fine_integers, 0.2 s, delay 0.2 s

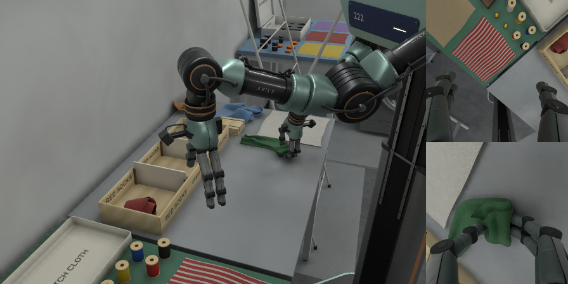R 124 -352 28, -2 -34 -94, 4 94 -34, 41, tips 0 -30 145, 12 29 147, -12 29 147. L 613 96 313, 0 0 -100, 0 -100 0, 126, tips 0 75 145, 12 -74 147, -12 -74 147. Base. Camera 850 755 800, -32 -81 -50, -93 38 -1
12434,-35245,2831,-722,-30841,5406,4111,0,-2970,14535,1152,2851,14662,-1152,2851,14685,61259,9643,31251,-31404,-7,32,12610,0,7514,14544,1152,-7409,14653,-1151,-7409,14653,0,0,0

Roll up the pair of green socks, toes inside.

12440,-35397,2903,-732,-30988,4654,5482,0,-3676,14534,1152,3605,14662,-1152,3561,14686,61266,9641,31245,-31414,-6,52,12610,0,7516,14543,1151,-7410,14652,-1151,-7410,14652,0,-2,-1
